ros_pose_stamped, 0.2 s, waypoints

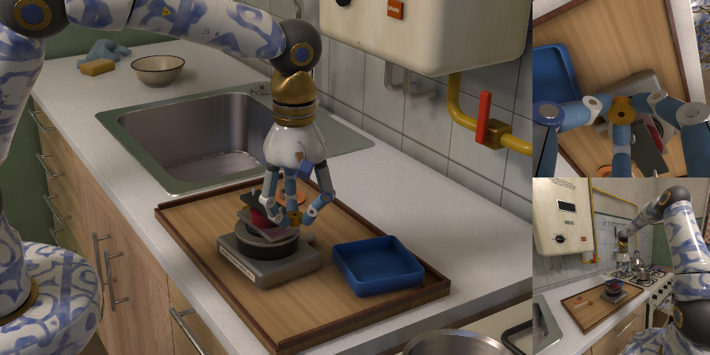R 527 -65 147, 1 0 -100, -82 57 0, 21, tips 0 -18 146, 16 10 146, -16 10 147. Base. Camera 308 -961 660, 17 88 -44, 98 -20 -2
pose: {position: {x: 0.5275, y: -0.0653, z: 0.1468}, orientation: {x: -0.463, y: 0.886, z: -0.001, w: 0.002}}
gripper: {position: 0.0208}
thumb: {thumb_x: 0.0000, thumb_y: -0.0180, thumb_z: 0.1461}
index: {index_x: 0.0157, index_y: 0.0096, index_z: 0.1456}
middle: {middle_x: -0.0160, middle_y: 0.0097, middle_z: 0.1467}
base: {forward: 0.0000, left: 0.0000, turn_left: 0.000}

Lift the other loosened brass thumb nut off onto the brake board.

pose: {position: {x: 0.5338, y: -0.0992, z: 0.1070}, orientation: {x: -0.290, y: 0.957, z: -0.004, w: 0.002}}
gripper: {position: 0.0053}
thumb: {thumb_x: 0.0000, thumb_y: -0.0065, thumb_z: 0.1411}
index: {index_x: 0.0002, index_y: 0.0012, index_z: 0.1371}
middle: {middle_x: -0.0001, middle_y: 0.0012, middle_z: 0.1382}
